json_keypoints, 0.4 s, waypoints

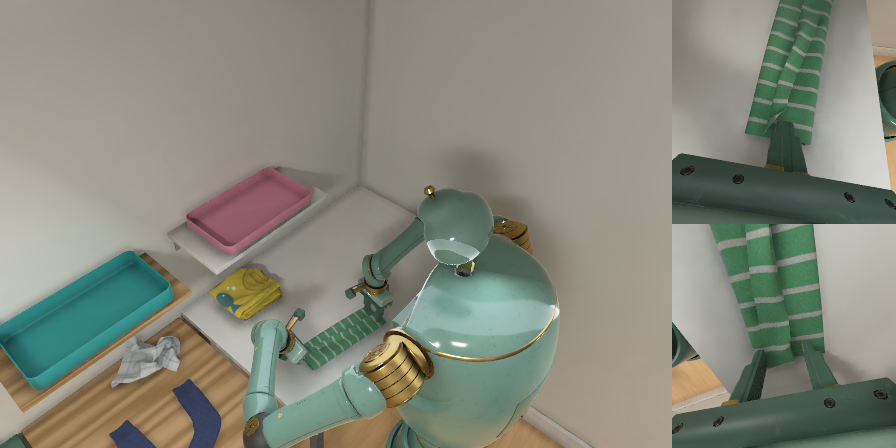R 362 -115 813, -1 0 -100, 98 -18 -1, 44. L 414 133 826, -9 -54 -84, -98 18 0, 0. Base. Camera -213 731 2106, 49 -56 -67, -75 -66 1
{"right": {"points": [363.0, -115.2, 932.7, 330.5, -109.3, 813.0, 393.4, -121.1, 812.5]}, "left": {"points": [424.9, 197.7, 926.4, 403.7, 135.1, 825.8, 423.4, 131.5, 825.8]}, "base": [0.0, 0.0, 0.000]}

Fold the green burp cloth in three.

{"right": {"points": [363.1, -115.1, 932.7, 330.6, -109.3, 813.0, 393.5, -121.0, 812.4]}, "left": {"points": [430.6, 201.1, 907.5, 408.4, 134.3, 809.8, 428.0, 130.8, 809.8]}, "base": [-0.1, 0.0, 0.000]}
